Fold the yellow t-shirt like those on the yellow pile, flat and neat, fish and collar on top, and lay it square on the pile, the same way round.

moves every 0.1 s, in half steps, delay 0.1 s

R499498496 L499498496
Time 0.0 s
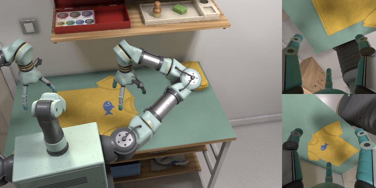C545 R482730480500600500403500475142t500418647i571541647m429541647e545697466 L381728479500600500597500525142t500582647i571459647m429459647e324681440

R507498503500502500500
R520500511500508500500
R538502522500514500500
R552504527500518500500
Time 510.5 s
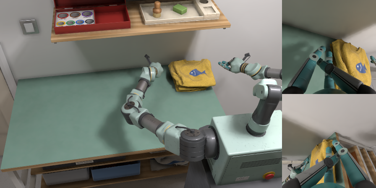C545 R625775600448533579516594471030t500534630i513512656m484508656e696727503 L526779590531546583545416529026t500466630i513488655m490495654e490751472

R493526532506510501500 L494500523506482487500
R494526534506512501500 L496502521505482485500
R492526534506512501500 L499504518505480483500
R492524532506512501500 L501506518505480483500
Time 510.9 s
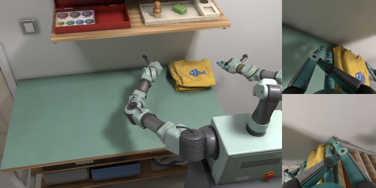C545 R625780606453530583514595473030t500534630i513512656m484508656e691734505 L525779595526541587535412531026t500466630i513488655m490495654e494754474

R489524530506510501500 L507510519507480482500
R489522528506510501500 L509518519507480482500
R489522528506508501500 L513520516507480481500
R487520527506508501500 L515522514507482481500
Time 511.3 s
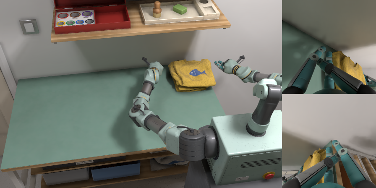C545 R623785613458527587512596476030t500534630i513512656m484508656e684742506 L525781599519536591521408532026t500466630i513488655m490495654e500760476

R488520524504508501500 L514522512509482480500
R485516521504508501500 L516520511509484482500
R487514519504508501500 L516520509509484484500
R488510514504506501500 L514516508508486486500
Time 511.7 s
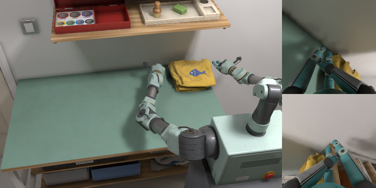C545 R621789618462525589510597478030t500534630i513512656m484508656e675749507 L527785602513530595507405529026t500466630i513488655m490495654e508768476

R490510510504506499500 L513514504506488487500
R495506505 L509508503
hold
R499496496
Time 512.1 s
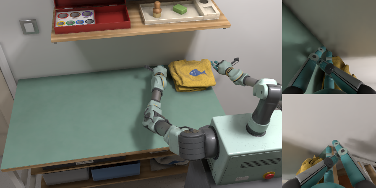C545 R620792621465523591510597480030t500534630i513512656m484508656e668754507 L529788604509526596497403526026t500466630i513488655m490495654e516773476

hold
hold
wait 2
R499492494
R499490492 L501494496
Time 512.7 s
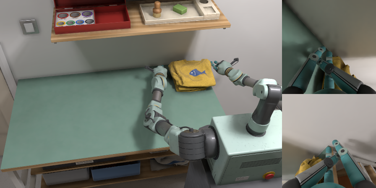C545 R620792621465522591510597480030t500534630i513512656m484508656e668754507 L529789604509525596497403526026t500466630i513488655m490495654e516773476

hold
R499490492
hold
hold
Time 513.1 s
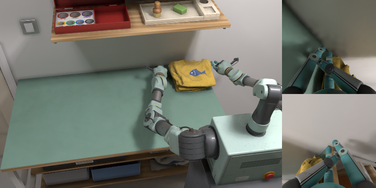C545 R619791621465522591510597480030t500534630i513512656m484508656e668753507 L529788604509525596497403526026t500466630i513488655m490495654e516773476

hold
L503496495
R497494494
R495494493 L508496497
R492494491 L508496497
R490492492 L509496496
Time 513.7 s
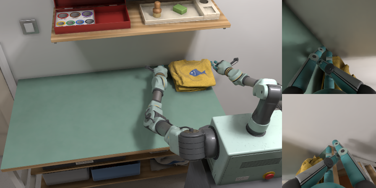C545 R619791621465522591510597480030t500534630i513512656m484508656e668753507 L530788604509525596497403526026t500466630i513488655m490495654e516773476

R490492492 L509496496500502500500
R488492492500500502500 L512496498
R486494492 L512496498
R486494492 L514494498
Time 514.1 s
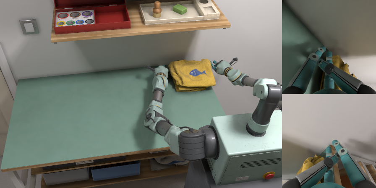C545 R617791620465522591509598480030t500534630i513512656m484508656e668752507 L531788604509526596497403526026t500466630i513488655m490495654e517773477

R486492492500502500500 L514494498500502500500
R486492492 L514494498
R484490493 L514496498
R484492493 L514496498
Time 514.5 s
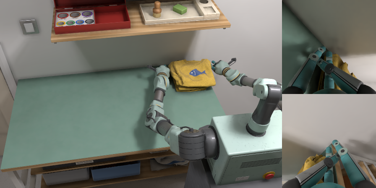C545 R615791620466522591509598480030t500534630i513512656m484508656e667752507 L533788604510526596497403526026t500466630i513488655m490495654e518773477

R486492492 L512496498
R486492492 L512496498500502500500
R486492492 L509496496
R484492493 L509494496
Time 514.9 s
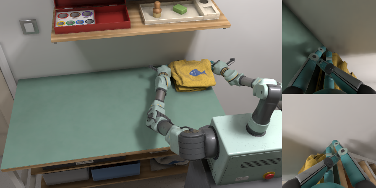C545 R612790619466522591509598480030t500534630i513512656m484508656e666751508 L536788604511526596498403526026t500466630i513488655m490495654e519774477

R487492494 L509494496
R485492495 L510496498
R487492494 L510496498
R486492492 L508496497500502500500
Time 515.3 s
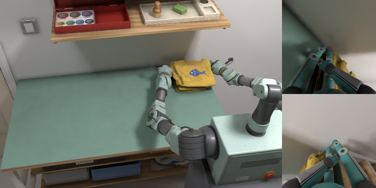C545 R610789619466522591509598480030t500534630i513512656m485508656e665751508 L537788604511526596498404526026t500466630i513488655m490495654e520774478

R486492492 L508496497
R484492493
R484492493 L504496497
R485492495
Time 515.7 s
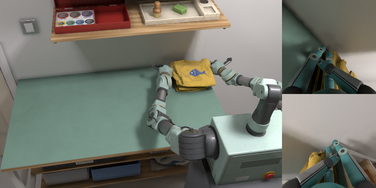C545 R607789618466522591509598480030t500534630i513512656m485508656e664750508 L538788605512526596498403526026t500466630i513488655m490495654e520773478

R485492495
R485492495
R484492493
R484492493
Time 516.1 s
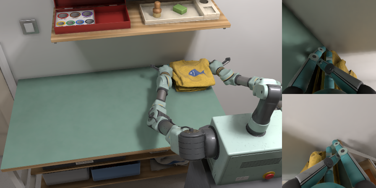C545 R605789618466522591509598480030t500534630i513512656m485508656e662750509 L538788605512526596498404526026t500466630i513488655m490495654e521773478

R486492492
R489492494m499499500 L501496496
R489492494
R489492494m498499499
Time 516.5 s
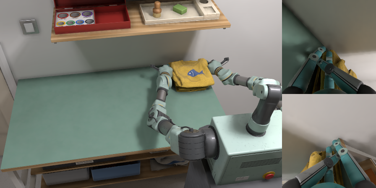C545 R603788618466522591509598480030t500534630i513512656m486508655e661749509 L538788605512526596498404526026t500466630i513488655m490495654e521773478

R491494494 Lm493496501
R491494496 Lm491496501
Lm490495501
R493496495m496500501 Lm489495501
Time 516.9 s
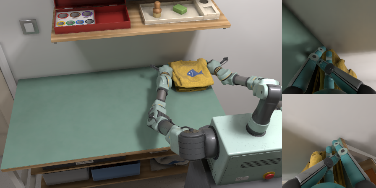C545 R602788618466522591509598480028t500534630i513512656m488507654e660749509 L538788605512526596498404526025t500466630i513488655m492495654e521773478

Lm487494501
Rm495500502 Lm486494501
R501496496m493500502 L504498497m484493502
R499498496m490501503 Lm485492503
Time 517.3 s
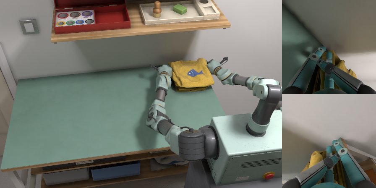C545 R602787618466522591509598480027t500534630i513512656m489507654e660749509 L537787604512526596498403526026t500466630i513488655m490495652e520773478

Rm490501502
Rm491501502 Lm488493504
hold
Rm492501501
Rm492501501
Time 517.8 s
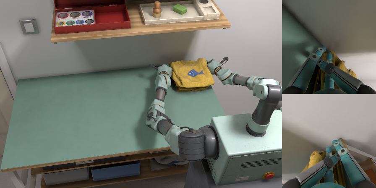C545 R602787618466522591509598480031t500534630i513512656m484508656e660749509 L537787604512526596498403526029t500466630i513488655m485493654e519773478

Rm493500500 L508502497m491494502
Rm493500500
Rm493501500
Rm494502500 Lm492493503
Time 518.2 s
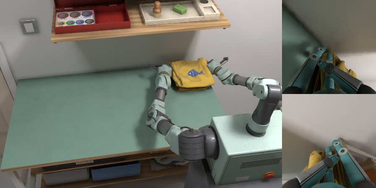C545 R602787618466522591509598480030t500534630i513512656m485506656e660749509 L537787604512526596498403526030t500466630i513488655m484493655e519773478

Rm494502500
R503496495m493503500 L506502497
R506496497m493504499 L501502496
R510496498m492504499 L497500494
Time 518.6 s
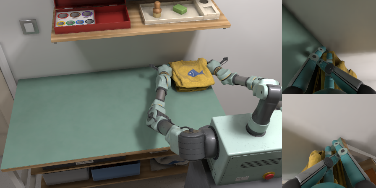C545 R601788617466522591509598480029t500534630i513512656m486505655e660749509 L537787605512525596498403526030t500466630i513488655m484492656e520773478

R512496498m489507499 L493500493m493493501
R512498498m489507500 L491500494m494494501
R514500498m492507501 L487500494m495494501
R514500498500498500500m492507502 L485498495m497495501
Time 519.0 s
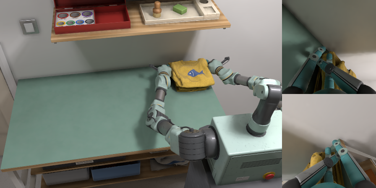C545 R604787618466522591509598480031t500534630i513512656m483507653e661749509 L536787604512526596498403526032t500466630i513488655m482491656e519773477

R518498497m495505502 L482496493
R520494496m497503502 L482490493500502500500m503502499
R522492496500498500500 L482490493m505505499
R524490498m504498501 L480488491498504500500m505505499
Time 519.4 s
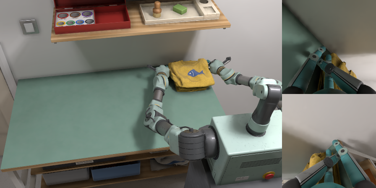C545 R606788618465522591509597479036t500534630i513512656m477513655e663749509 L533787604512526596498404526035t500466630i513488655m479487657e516773477

R526488495498496500500m506497500 L480486489498506500500
R525482491496494501500m505497500 L479478485498510502500
R528472485496490501500m504497500 L478472480497514507500
R528464477494486501500m504497500 L481464473496518511500
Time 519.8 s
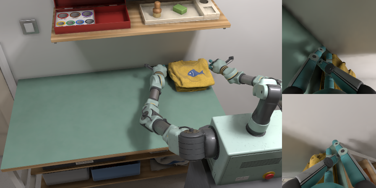C545 R610787618463523590509597479033t500534630i513512656m481511656e668748509 L529786603515527595499404527030t500466630i513488655m484491656e511770476

R529456470494484501500 L482458467496520513500
R527452467494484499500 L485452464496522513500
R522450466494486499500 L489452461496522513500
R514450463492488499500 L497454462496520513500
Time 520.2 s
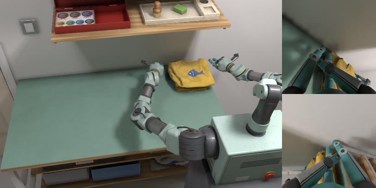C545 R615781614456526586511597476031t500534630i513512656m484508656e678740508 L526779598523530592509405529030t500466630i513488655m484492656e499762474

R509450462492488499500 L503454463499518514500
R503448459493490497500 L510454464501516514500
R502450457495490497500 L512454463501514514500
R498448456495490497500 L516454463501512514500
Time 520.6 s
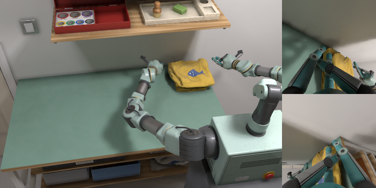C545 R617773608450530581513595473030t500534630i513512656m485508656e686729507 L526772592531533589520406528030t500466630i513488655m484492656e491756471

R496448456495492497500 L518454462500512512500
R494448456495492495500 L520454464500510512500
R492450457495494495500 L522456466500510512500
R490454457495494495500 L523460467500508512500
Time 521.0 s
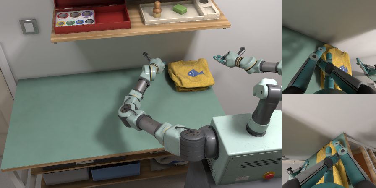C545 R616764600447533578516594471030t500534630i513512656m485508656e691717505 L529765586534536587529408526030t500466630i513488655m484492656e486751469

R491458461497494494500 L521462470502508510500
R492462465 L519466472501506508500
R492466469497496496500 L518470474501506508500e492478501
R494474477 L515478481e494480501
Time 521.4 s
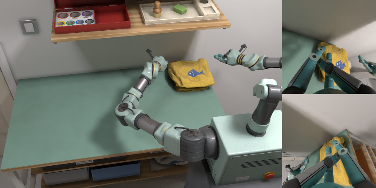C545 R614757594445536575520593470030t500534630i513512656m485508656e692706503 L532758581536537586536410524030t500466630i513488655m484492656e483748467

R495484485498498498500 L508486488501502504500e499486504
hold
hold
L502496498
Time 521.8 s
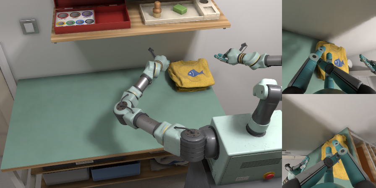C545 R614754591445538574521593469030t500534630i513512656m485508656e692701502 L534756579536538585539411524030t500466630i513488655m484492656e482745467

hold
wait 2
R502498500
R502500502
hold
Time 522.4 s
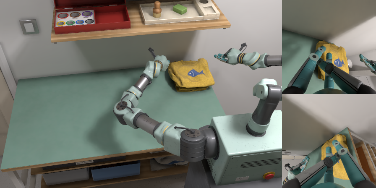C545 R614754591445538574522593469030t500534630i513512656m485508656e692701502 L534756579536538585539411524030t500466630i513488655m484492656e482745467

hold
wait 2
Lt500513510i508496502m493496501
Lt500543524i526487502m475486501
Lt500573524i542480497m457475496
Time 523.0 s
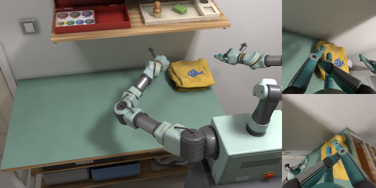C545 R614755591445538574522593469030t500534630i513512656m485508656e692702502 L534756579536538585539411524030t500467630i513487655m484492656e482745467

Lt500592508i547477491m459476493
Lt500573494i536482489m466480489
hold
Lt500516494
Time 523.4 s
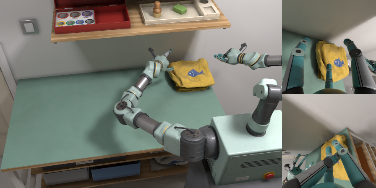C545 R614755591445538574522593469030t500534630i513512656m485508656e692702502 L534756579536538585539411524122t500566653i562464651m439466651e482745467

Lm496497498
Lt500502499
Rt500487510i507504501m493505501 Li501500500
Rt500457524i526513501m475515501
